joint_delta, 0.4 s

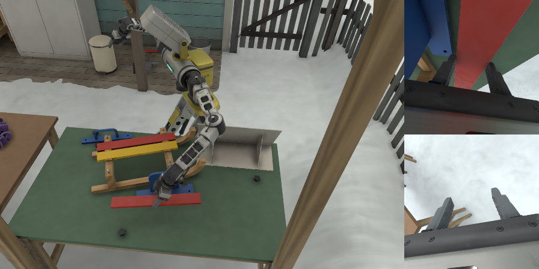R joints 119 105 -86 134 -108 105 94, 307 -477 310, 41 -41 -81, -90 -33 -29, 70. L joints 87 85 -104 64 119 -56 -53, 433 606 100, 42 -16 -89, 37 93 0, 55. Torso joints 335. Base. Camera 626 1436 1318, -32 -64 -69, -90 43 2

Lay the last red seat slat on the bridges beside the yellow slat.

R500501500500500499499500 L580564592676349397705490 B500500500
